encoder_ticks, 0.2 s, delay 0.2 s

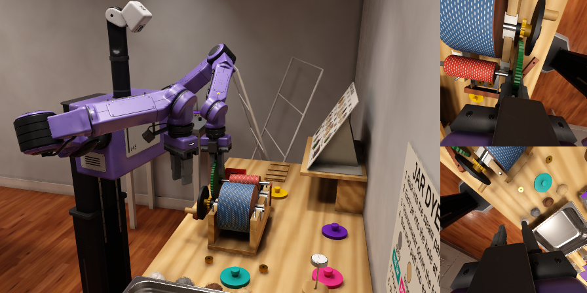R joints 128 60 71 115 -28 -117 27, 430 -233 271, 0 1 -100, 91 -41 0, 34. L joints 136 21 56 116 -37 -74 16, 402 42 187, 6 1 -100, -98 -18 -6, 12. Torso joints 785. Base. Camera 960 -1078 695, -42 85 -32, 90 44 0
3509,2732,2854,3360,1731,719,2352,34,3592,2288,2690,3366,1626,1204,2229,12,785,0,0,2048

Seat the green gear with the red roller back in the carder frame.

3508,2732,2854,3361,1730,720,2352,34,3590,2283,2683,3370,1608,1217,2236,0,785,0,0,2048
